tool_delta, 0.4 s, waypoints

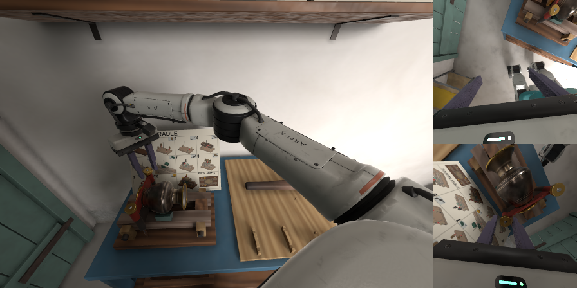R -251 383 375, -1 100 0, -62 0 -78, 41. L -318 251 -21, 0 100 0, 84 0 55, 128. Base. Head -33 35. Camera 599, 0 58 82, 100 0 0

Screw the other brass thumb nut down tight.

R500500500501501500460 B500500500
